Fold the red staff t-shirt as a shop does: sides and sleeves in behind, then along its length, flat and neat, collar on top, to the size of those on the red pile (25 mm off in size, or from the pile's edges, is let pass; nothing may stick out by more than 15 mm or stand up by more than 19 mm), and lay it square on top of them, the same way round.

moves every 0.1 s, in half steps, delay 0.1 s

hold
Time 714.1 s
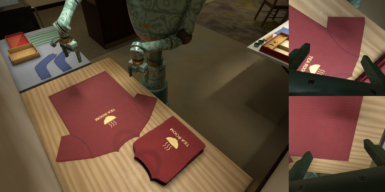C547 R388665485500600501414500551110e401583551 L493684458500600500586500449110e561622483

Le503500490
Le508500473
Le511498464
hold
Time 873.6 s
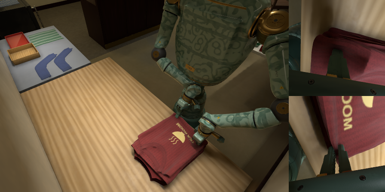C547 R556719408466589471430455444009e524643469 L578720361500600500422500437000e625615340

L500456500
L497446495
L489444488
L489458488
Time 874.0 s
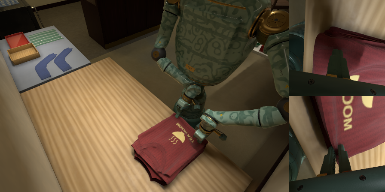C547 R556719408466589471430455444009e524643469 L577712360500600500422500437000e628610337

L493480494
hold
hold
L495490494500500500540
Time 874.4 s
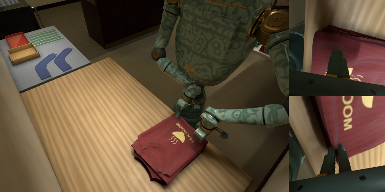C547 R556719408466589471430455444009e524643469 L576706359500600500422500437000e629607336

L487478486500500500540
L476464474500500500540
L467454463500500500540
L462448460500500500540
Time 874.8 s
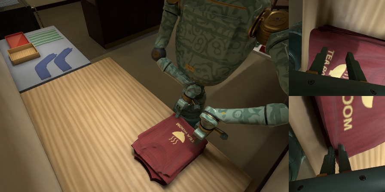C547 R556719408466589471430455444009e524643469 L573701355500600500422500437055e628605335

L460448459500500500540
L460450459
L460450459
L458452458
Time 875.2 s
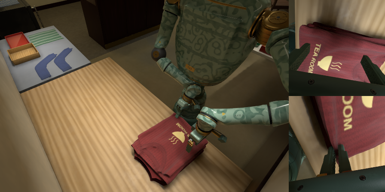C547 R556719408466589471430455444009e524643469 L564690346500600500422500437109e626599333

L459454461
L467464469
L477476479
L488488490
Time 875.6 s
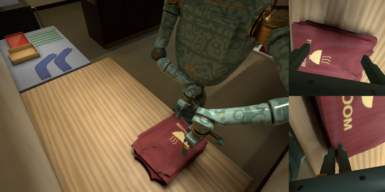C547 R556719408466589471430455444009e525643469 L557681338500600501422500437109e622594332

hold
hold
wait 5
R501500502500500500518 L500498500
hold
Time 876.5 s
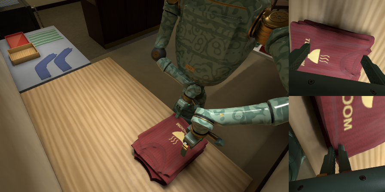C547 R556719408466589471430455444009e524643469 L556680337500600501422500437109e621594332

R500500500
hold
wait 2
R502496501
R505490504
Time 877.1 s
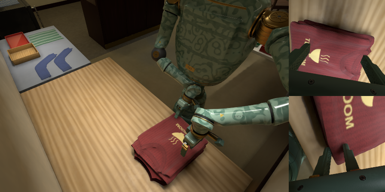C547 R556720408466589471430455444027e525643469 L556680337500600500422500437109e621594332

R508480509
R507464511502500499500
R503448511506498493500
R484432512510498486500e456488516
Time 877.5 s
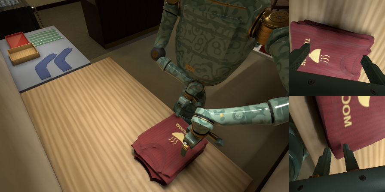C547 R558714410467590472430457444027e524644470 L556680337500600500422500437109e621594332

R464424515516500482500e440480518
R447426516516500482500e436476519
R448438514515500484500
R466462509
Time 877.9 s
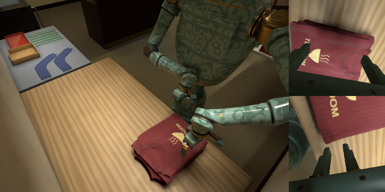C547 R550699413479596481426471440027e513640474 L556680337500600501422500437109e621594332

hold
hold
R502500501500500500500
hold
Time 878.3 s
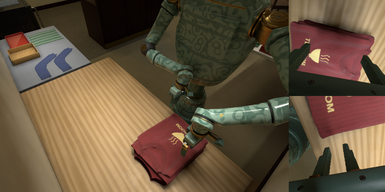C547 R547696413481597484425475439027e508638476 L556680337500600500422500437109e621594332

R498498501500500500540
R490494499501500498540
R475488499503500497540
R454478499504500495540
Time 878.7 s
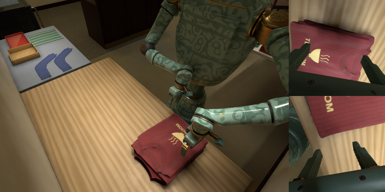C547 R546695413482597484425476439067e508638476 L556680337500600500422500437109e621594332

R436468498506500493540
R428464497506500493510
R424462496506500493500
R424462496507500492500
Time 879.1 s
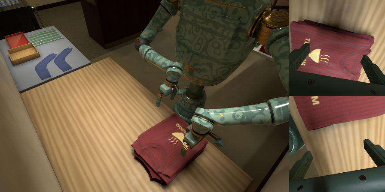C547 R532689413486598488424482438110e500633478 L556680337500600500422500437109e621594332

R424462496507500492500
R424462496507502492500
R426462497507502492500
R426462497507500492500
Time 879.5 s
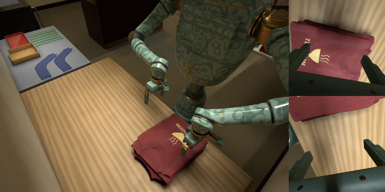C547 R516681411493600493423490437110e491625481 L556680337500600500422500437109e621594332

R426464497506500493500
R428464497506500493500
R434466497506500493500
R451474498506500495500
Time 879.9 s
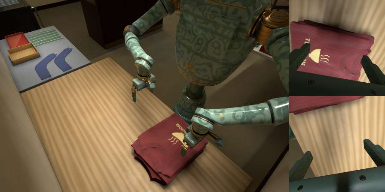C547 R500673410498600498422497437110e484618482 L556680337500600500422500437109e621594332

R471484500503500497500
R487492500
hold
hold
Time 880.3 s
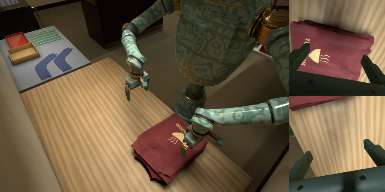C547 R495670410500600500422500437110e482614481 L556680337500600500422500437109e621594332

L499500502498500499460
L492500506498500501460
L482500511497500503460
L465502519496500505460
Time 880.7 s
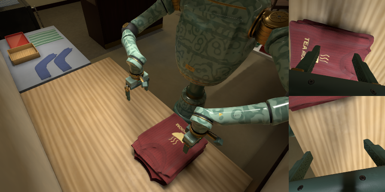C547 R495670410500600500422500437110e482614481 L555680338499600499422499437054e620594332

L448506528493500508460e456506508
L433510536490500512471
L424514540490500514500
L423520542490500514500
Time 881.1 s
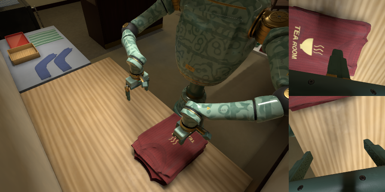C547 R495670410500600500422500437110e482614481 L543682344493600494423491437000e612596333

L427526541490500514500
L433530536487500515500
L435534535487500515500
L438536534489500516500
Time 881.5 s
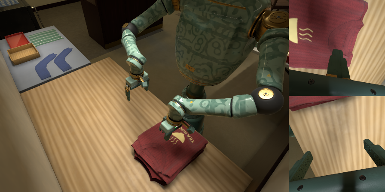C547 R495670410500600500422500437110e482614481 L527688352483598486424478438000e600602339

L443538531490500514500
L445540530487500515500
L450544529487500515500
L453546526489500516500
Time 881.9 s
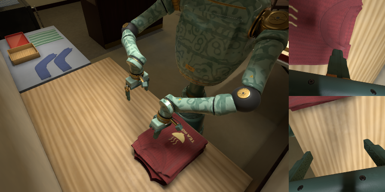C547 R495670410500600500422500437110e482614481 L515696358474594478427466441000e590610347

L458546523490500514500
L462550522490500512500
L465554519490500512500
L473554515491500508500e472530559
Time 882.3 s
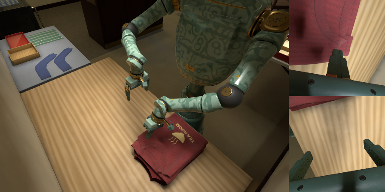C547 R495670410500600500422500437110e482614481 L505707363466589471431455444000e583618358

L482552511494500507500
L489538507
L494522505
L498510501499502502500
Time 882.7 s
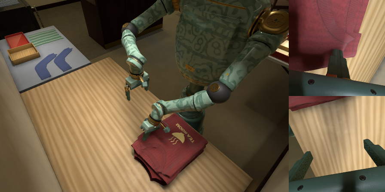C547 R495670410500600500422500437110e482614481 L501716365463587468433451445000e578624370

hold
hold
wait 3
L502500499
hold
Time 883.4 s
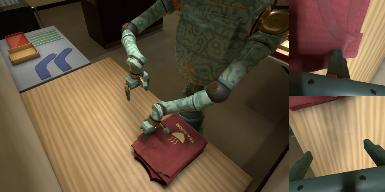C547 R495670410500600500422500437110e482614481 L501717365462587468432450446000e578625371

hold
hold
L500502500
L500508500
L500508500
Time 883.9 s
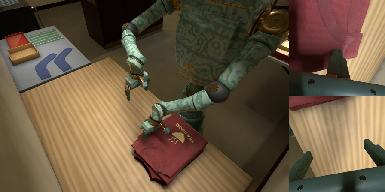C547 R495670410500600500422500437110e482614481 L501717365462587468432450446000e578625371

L502504501
L502502501
hold
hold
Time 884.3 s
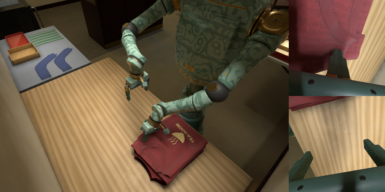C547 R495670410500600500422500437110e482614481 L501718365462587468432450446000e578625372

hold
L500500500
hold
L501502498
L498502493
L497500491
L495498488
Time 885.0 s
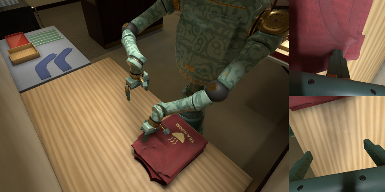C547 R495670410500600500422500437110e482614481 L501719364462587468432450446000e578626373

L497500489
L497502489
L497500491
L497500491
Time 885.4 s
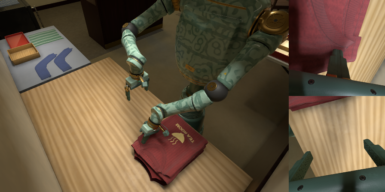C547 R495670410500600500422500437110e482614481 L500719362462587468432450446000e577625373

L495500488
L495502488
hold
L499500496
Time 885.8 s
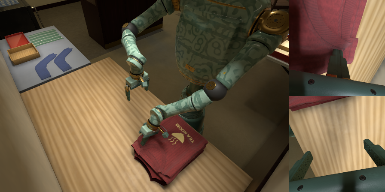C547 R495670410500600500422500437110e482614481 L499719360462587468432450446000e576625374

hold
L501500498
hold
hold
hold
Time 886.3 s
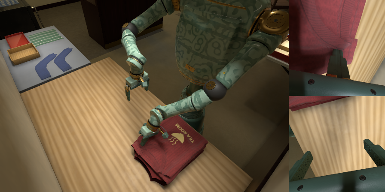C547 R495670410500600500422500437110e482614481 L499719359462587468432450446000e576625375

L500504500
hold
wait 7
L501502498
L499502496
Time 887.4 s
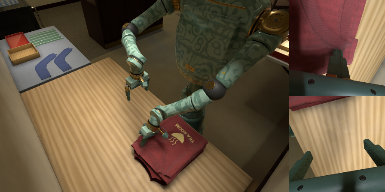C547 R495670410500600500422500437110e482614481 L499719359462587468432450446000e576625375

L498502493
L498502491
L498502491
L498502491
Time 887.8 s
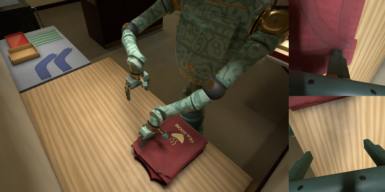C547 R495670410500600500422500437110e482614481 L499719358462587468432450446000e576625375

L498502491
L498502491
hold
hold
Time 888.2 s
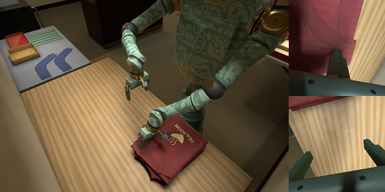C547 R495670410500600500422500437110e482614481 L498719357462587468432450446000e575625376

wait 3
L501492498
L501484498
L502468499
L506454500
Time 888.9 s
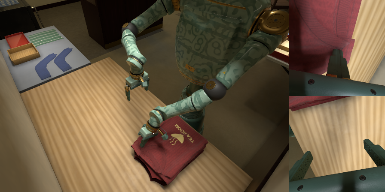C547 R495670410500600500422500437110e482614481 L498718357462587468432450446000e576625374

L516444496501500496500
L526442489504500493500
L536442477507498492500
L545446467507498490500
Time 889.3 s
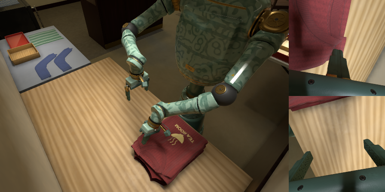C547 R495670410500600500422500437110e482614481 L502707356464588469431452445000e581619361

L550454458507500490500e539456439
L551460455507500490500
L550472452509500492500
L547482453509500492500
